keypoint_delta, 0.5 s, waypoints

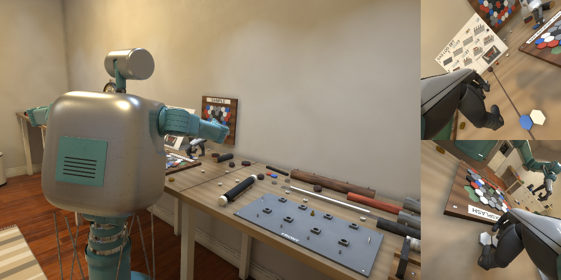R -71 433 1404, -4 100 -1, -97 -4 -23, 23, tips 17 20 106, 16 73 108, 6 43 74. L -535 331 1460, 3 100 4, -66 5 -75, 23, tips 16 -20 106, 16 -73 107, 7 -43 74. Base. Camera 446, 1 22 97, 100 -5 0

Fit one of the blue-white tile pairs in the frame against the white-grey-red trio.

R500513500492500498508500502t501505500i500492499m500500500 L500500500497500497503500504t500500500i500500501m500499500 B500500500
